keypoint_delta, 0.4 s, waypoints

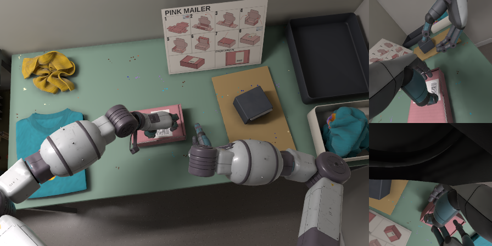R 50 1158 320, -15 48 86, 9 88 -47, 43, tips 21 27 153, 30 90 154, 6 90 154. L -88 1216 348, 2 100 1, -91 2 -42, 58, tips 21 -18 153, 29 -96 155, 6 -97 154. Base. Camera 2106, 0 95 30, 100 0 0

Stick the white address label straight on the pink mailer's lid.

R518486496498471515503529484t500483500i500517500m500517500 L437447489484500480514501516t500510500i500487500m500489500 B500500500
